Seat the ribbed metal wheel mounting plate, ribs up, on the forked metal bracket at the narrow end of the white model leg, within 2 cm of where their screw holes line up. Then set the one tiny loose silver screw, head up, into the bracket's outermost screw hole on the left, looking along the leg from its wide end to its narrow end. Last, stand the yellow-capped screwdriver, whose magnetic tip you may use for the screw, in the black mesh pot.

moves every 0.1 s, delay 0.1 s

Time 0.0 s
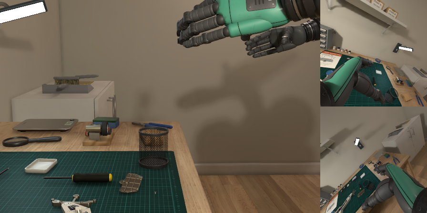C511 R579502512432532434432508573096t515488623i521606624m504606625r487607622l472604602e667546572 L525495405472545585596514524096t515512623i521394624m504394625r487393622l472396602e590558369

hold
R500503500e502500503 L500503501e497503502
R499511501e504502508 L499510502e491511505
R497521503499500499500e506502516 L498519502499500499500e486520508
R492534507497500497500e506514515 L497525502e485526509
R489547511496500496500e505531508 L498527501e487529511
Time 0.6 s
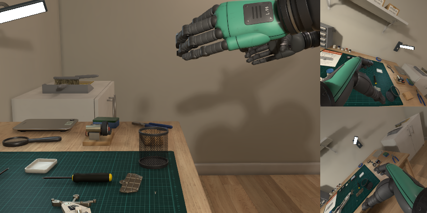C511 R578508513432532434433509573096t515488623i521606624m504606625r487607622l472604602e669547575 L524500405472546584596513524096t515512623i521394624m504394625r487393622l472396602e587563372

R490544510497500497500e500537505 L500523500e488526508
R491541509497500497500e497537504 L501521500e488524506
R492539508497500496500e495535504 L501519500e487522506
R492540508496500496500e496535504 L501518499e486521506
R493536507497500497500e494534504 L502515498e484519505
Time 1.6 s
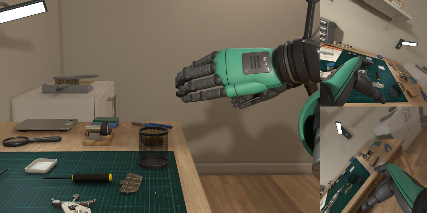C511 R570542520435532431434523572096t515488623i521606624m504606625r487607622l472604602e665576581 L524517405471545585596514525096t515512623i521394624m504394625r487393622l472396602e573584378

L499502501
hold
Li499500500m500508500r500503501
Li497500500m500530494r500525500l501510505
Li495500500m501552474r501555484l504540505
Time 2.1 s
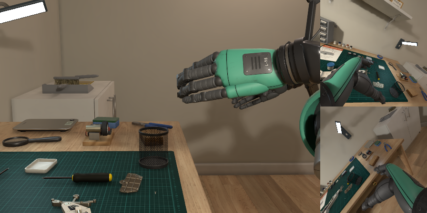C511 R570543520436532431434523572096t515488623i521606624m504606625r487607622l472604602e665577580 L525517405472545584596514525096t515512623i520394624m504400625r487396622l472396602e573584378

Li495500500m502550454r502558458l507562483
Lm502528458r502536448l506550456
Lr501511464l503522457
Ll500501478
Lr500499496l500499494
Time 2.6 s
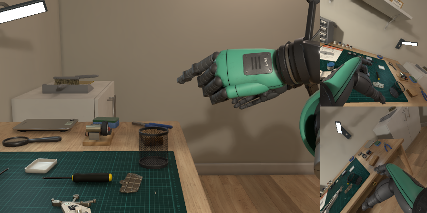C511 R570543520436532431434523572096t515488623i521606624m504606625r487607622l472604602e665577580 L525517405472545584596514525072t515512623i515395624m506456576r490460571l479463568e573584378

Ll501500498
Ll501500498
hold
Ll500500498
hold
L498502502498501500500t500496501i500509502
L492508508493502498500t500491502i500515502e511496493
L484515516487503496500t500489501i500516497e513492489
L476522524481504495500t500488500i500511492
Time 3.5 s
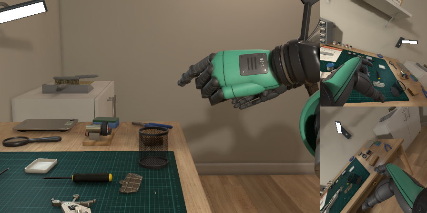C511 R570543520436532431434523572096t515488623i521606624m504606625r487607622l472604602e665576580 L523519406473550583596514523063t515508624i515404626m506457575r490459566l479461560e575583377

L470529529476504494500t500490495i501510484
L469532531475504494500t500490489i500503492
L470534530475505495500t500489484i500503492
L471535529476505496500t500490495i500505498m500500499r500500499l500499499
L472537529476504496500t499502502i500501499m500500499
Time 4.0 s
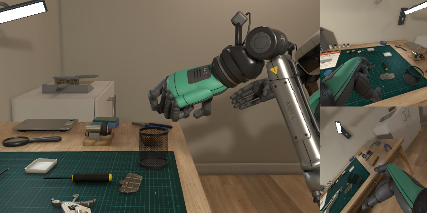C511 R570543520436532431434523572096t515488623i521606624m504606625r487607622l472604602e665576580 L508536420487582556599510509036t516489614i515419611m506457575r490459566l479461560e574574372

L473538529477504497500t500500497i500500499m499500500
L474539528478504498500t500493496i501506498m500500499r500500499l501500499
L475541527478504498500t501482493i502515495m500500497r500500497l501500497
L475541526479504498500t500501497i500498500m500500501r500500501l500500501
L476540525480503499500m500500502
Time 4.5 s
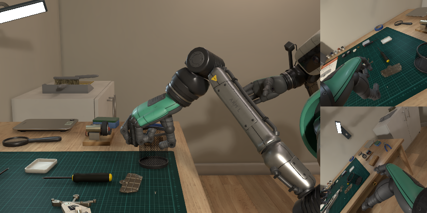C511 R570543520436532431434523572096t515488623i521606624m504606625r487607622l472604602e665576580 L494559434497598517600504497020t516478610i517429607m506456573r490459564l479461558e566562372

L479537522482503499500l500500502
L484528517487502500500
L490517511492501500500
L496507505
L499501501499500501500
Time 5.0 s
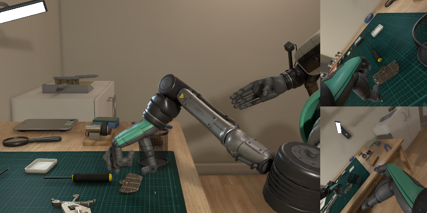C511 R570543520436532431434523572096t515488623i521606624m504606625r487607622l472604602e665576580 L484576443500599488600499492031t516485608i516421609m506456574r490459566l478461560e554552377

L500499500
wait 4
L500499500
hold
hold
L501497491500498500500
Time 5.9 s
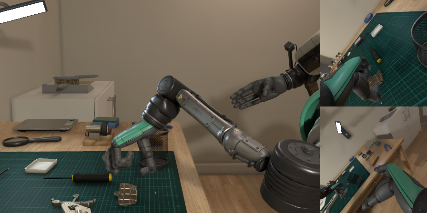C511 R570543520436532431434523572096t515488623i521606624m504606625r487607622l472604602e666576580 L484576443499599488600500492031t516485608i516421609m506456574r490459566l478461560e554551378

L501495482500495500500
L501495473500493500500
L501496469500492500500
L501499474500493500500
L501501482500495500500
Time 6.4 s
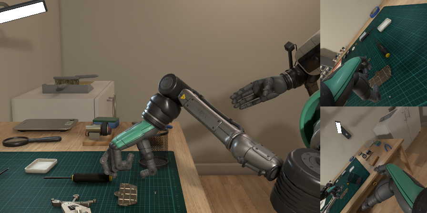C511 R570543520436532431434523572096t515488623i521606624m504606625r487607622l472604602e666576580 L484575434500599488600500499031t516485608i516421609m506456574r490459566l478461560e558555375

L501500491
hold
hold
hold
L500507500
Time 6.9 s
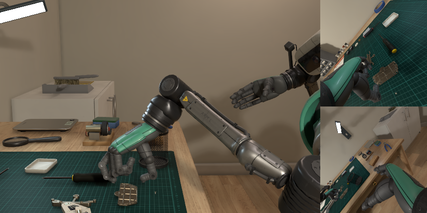C511 R570543520436532431434523572096t515488623i521606624m504606625r487607622l472604602e666576580 L485575428501599488600500505031t516485608i516421609m506456574r490459566l478461560e561557373

L499514500e504498497
L499516500
L500513500
L501511500
L501509500
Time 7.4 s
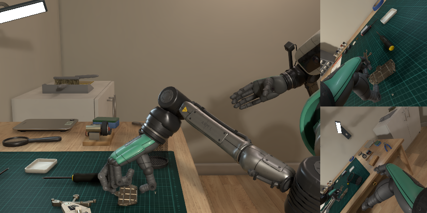C511 R570543520436532431434523572096t515488623i521606624m504606625r487607622l472604602e666576580 L484581428501599488600500505031t516485608i516421609m506456574r490459566l478461560e562557372

L500508500
L500506500
L500503500
hold
hold
Lt501495499i501505499
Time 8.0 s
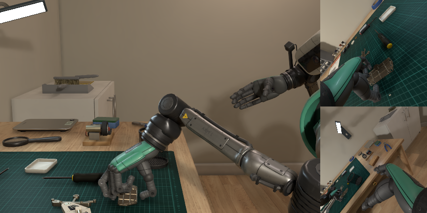C511 R570543520436532431434523572096t515488623i521606624m504606625r487607622l472604602e666576580 L484585428501599488600500505031t516485608i516421608m506456574r490459566l478461560e563557372

hold
hold
Lt500496500i500505500
Lt500497500i500505500
Li500505500
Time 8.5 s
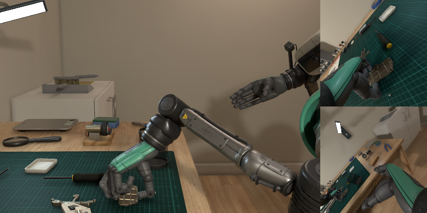C511 R570543520436532431434523572096t515488623i521606624m504606625r487607622l472604602e666576580 L484585428501599488600500505022t516479607i517428608m506456574r490459566l478461560e563557372

Lt500501499i500501499m500500499
Lt500498498i501503498m500500498r500500498l501500498
Lt500494498i501505498m500500497r500500497
Lm500500497l501500497
L500498500t501493499i501506499m500500497r500500497
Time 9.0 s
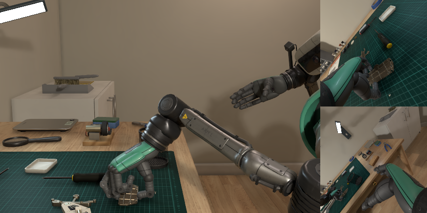C511 R570543520436532431434523572096t515488623i521606624m504606625r487607622l472604602e666576580 L484585428501599488600500505021t516479606i517429607m506456572r490459564l479461558e563557372

L500495500t501493498i501507499m500500497r500500497l501500497
L500490500m500500497r500500497
L501486500m500500497r500500497l500500498
L500484500m500500497r500499497l500500498
L500484500
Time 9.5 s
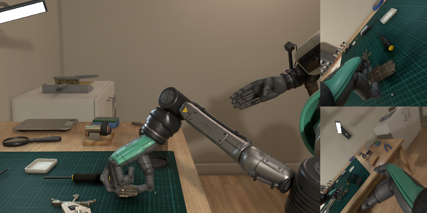C511 R570543520436532431434523572096t515488623i521606624m504606625r487607622l472604602e666576580 L484580428501599488600500505021t517479607i517429608m506456567r490460560l479461554e562557372

L500488500m500500497r500499497l500499498
hold
hold
Lm500499499r500499499l500499499
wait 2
L496497499500506500500
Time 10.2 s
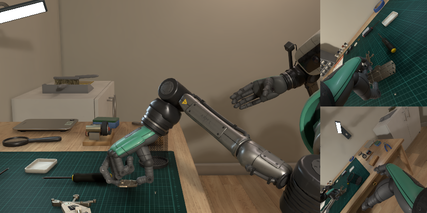C511 R570543520436532431434523572096t515488623i521606624m504606625r487607622l472604602e666576580 L484576428501599488600500505021t517479607i517429608m506455563r490458556l478459551e561556373

L491495499500513499500
L485493500501521499500
L481492500501526499500
L480492500501529499500
L479493500501529499500
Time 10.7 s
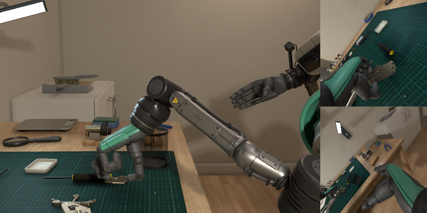C511 R570543520436532431434523572096t515488623i521606624m504606625r487607622l472604602e666576580 L478574428499599488597498477021t517479607i517429608m506455563r490458556l478459551e560557374

L479495499500529499500
L479496499500529499500
L480498499500529499500
L480499500500530499500
L480500500500530500500
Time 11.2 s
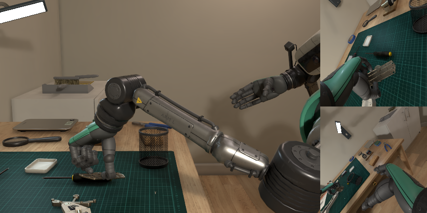C511 R570543520436532431434523572096t515488623i521606624m504606625r487607622l472604602e666576580 L466572428496599489571495429021t517479607i517429608m506455563r490458556l478459551e553552378

L479501499500529500500
L479504499499529500500
L480505499499528500500
L482504499499524500500
L485503499499521500500
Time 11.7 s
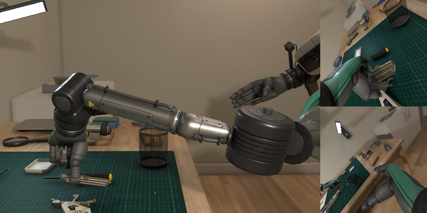C511 R570543520435532431434523572096t515488623i521606624m504606625r487607622l472604602e666576580 L455574428493599491523493403021t517479607i517429608m506455563r490458556l478459551e541538392

L490505499500515500500
L495510500500507501500
L498509499500502501500
L499503498500501500500
hold
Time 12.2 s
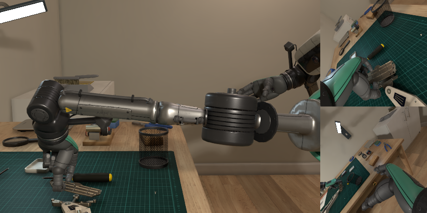C511 R570543520436532431434523572096t515488623i521606624m504606625r487607622l472604602e666576580 L450578428491599492500492400021t517479607i517429608m506455563r490458556l478459551e533535407

R500500500
hold
hold
L501500500
L500503499498500500500
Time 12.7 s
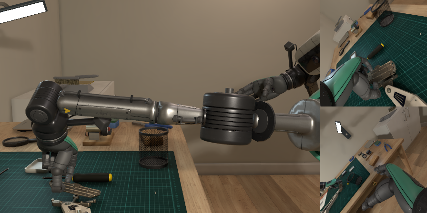C511 R570543520436532431434523572096t515488623i521606624m504606625r487607622l472604602e665576580 L450578428491599492500492400021t517479607i517429608m506455563r490458556l478459551e532535409

L500505497497500500500
L500506498
L500506499499499500500
L500506500
L501506500
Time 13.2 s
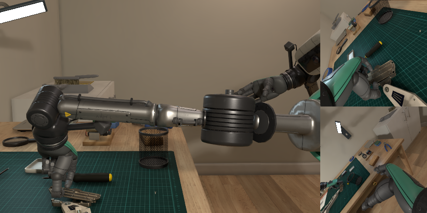C511 R570543520436532431434523572096t515488623i521606624m504606625r487607622l472604602e665576580 L450581427491599489500489401021t517479607i517429608m506455563r490458556l478459551e532536408

L500505499
L500503499
L500502500
L500503500
hold
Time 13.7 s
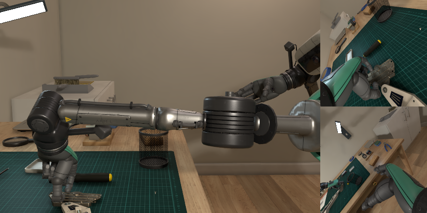C511 R570543520436532431434523572096t515488623i521606624m504606625r487607622l472604602e665576580 L450583427492599489500489401021t517479607i517429608m506455563r490458556l478459551e532536407

hold
hold
Lt501497499i500504499
Lt501500500i500501500
Lt500501500i500499500
Lt500502500i500498500
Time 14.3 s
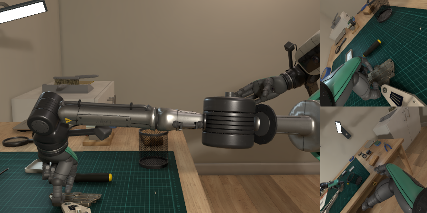C511 R570543520436532431434523572096t515488623i521606624m504606625r487607622l472604602e665576580 L450584427492599489500489401022t517479607i517429608m506455563r490458556l478459551e532537407

Lt499503500i500497500
Lt499503500i500497500
Lt499504500i499495500m500501504r500500503l500500502
Lm500501507r500501504l500501503
Lt500501500m500501507r500503505l501502506
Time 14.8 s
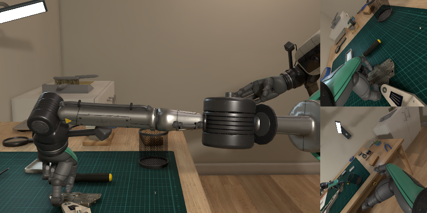C511 R570543520436532431434523572096t515488623i521606624m504606625r487607622l472604602e665576580 L450584427492599489500489401028t516483607i517424608m506456564r490458557l478459552e533537407

Lm500500506r500501505
L500496500m500500504r500500504l500500503
L500489500m500500503r500499503l500500502
L501482500r500500502l500500502
L501479500r500500502
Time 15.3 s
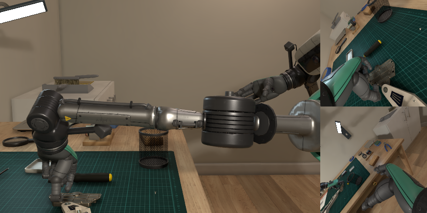C511 R570543520436532431434523572096t515488623i521606624m504606625r487607622l472604602e665576580 L450582427492599489500489401030t516484607i516422608m506457573r490459564l478460558e532536408

L500480499
L500484500
L500490500
L501495500
hold
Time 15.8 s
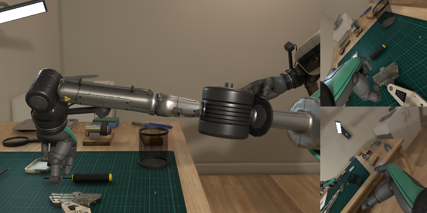C511 R570543520436532431434523572096t515488623i521606624m504606625r487607622l472604602e665576580 L450573427491599489500489401030t516484607i516422608m506457574r490459566l478461559e532533411

hold
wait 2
Lt501502503i500497505m500500504
Lt502509512i501489514m499495523
Lt501518516i502479516m499471544
Lt497522512i504478509m500448543
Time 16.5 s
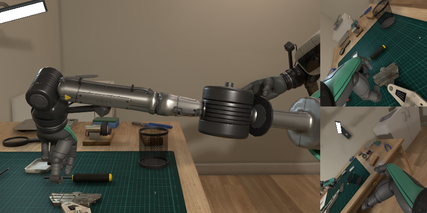C511 R570543520436532431434523572096t515488623i521606624m504606625r487607622l472604602e665576580 L450572427492599489500489401036t517487612i516416615m506457583r490459566l478461559e532533411

Lt499517504i506490502m501446524
Lt499510499i506496499m502468505
Lm501485500
hold
Li500499500
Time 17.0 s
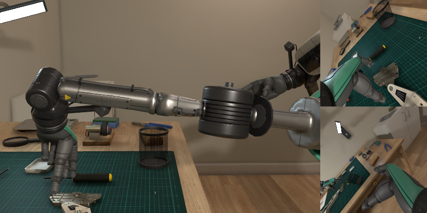C511 R570543520436532431434523572096t515488623i521606624m504606625r487607622l472604602e665576580 L450572427492599489500489401096t516511623i523396624m506398625r490459566l478461559e532533411

hold
hold
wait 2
L500499501501494499500t500494501i500504501m500501499
L501498503502487498500t500487502i500511502m500507500
L502497505503480496500t500484501i500515501m500512500e509506472
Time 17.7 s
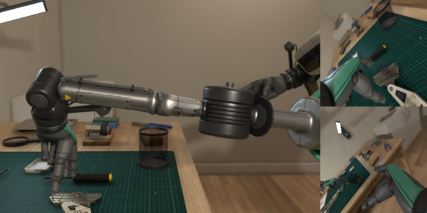C511 R570543520436532431434523572096t515488623i521606624m504606625r487607622l472604602e665576580 L450572427492599489504489401096t515511623i523395624m506395625r490459566l478461559e532533410

L503496506503475495500t500487500i500512500m500512500
L502496507503472495500t500489500i500510500m500512500
L503496508504472495500t499488500i500511500m500512500
L503497507504472495500t499490500i500511500m500512500
L503497506504471495500t500494500i500511500m500512500
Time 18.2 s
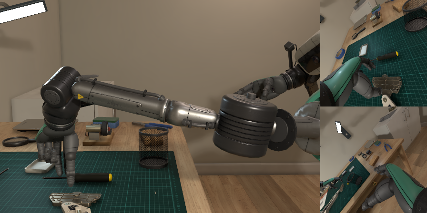C511 R570543520436532431434523572096t515488623i521606624m504606625r487607622l472604602e665576580 L451571431505600494547493412059t515489624i523416626m506413625r490459566l478461559e538536396

L503497507504471495500t500497500i500505500m500505500
L504497507504471496500t500497500i500504500m500505500
L504497506504471496500t500497500m500504500
L504497506505471497500t500499500i500502500m500501500
L504498507506472499500t501494499i500503499m500503499r500500499l501500499
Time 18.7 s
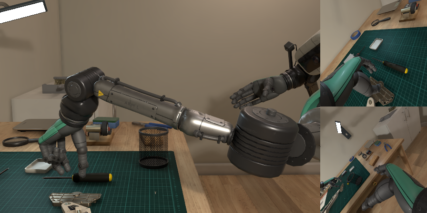C511 R570543520436532431434523572096t515488623i521606624m504606625r487607622l472604602e665576580 L453569435512599507585493448040t515481624i523427626m506425625r490459566l478461559e543540388

L505499507506472501500t500499500i500499500m500501500r500501500l501500500
L505499506506471501500i500499500
L505498506506471501500r500500501
L505498507506471501500
L505499507506471500500
